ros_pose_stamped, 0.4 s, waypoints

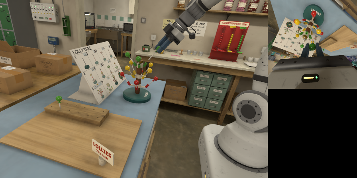R 414 -296 300, 58 5 -81, -48 82 -30, 23. Base. Camera 322 466 421, 23 -88 -42, -95 -29 8
pose: {position: {x: 0.4144, y: -0.2961, z: 0.2995}, orientation: {x: -0.290, y: 0.906, z: -0.071, w: 0.300}}
gripper: {position: 0.0227}
base: {forward: 0.0000, left: 0.0000, turn_left: 0.000}

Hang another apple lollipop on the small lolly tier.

pose: {position: {x: 0.4053, y: -0.3314, z: 0.3038}, orientation: {x: -0.290, y: 0.905, z: -0.074, w: 0.302}}
gripper: {position: 0.0000}
base: {forward: 0.0001, left: 0.0000, turn_left: 0.000}
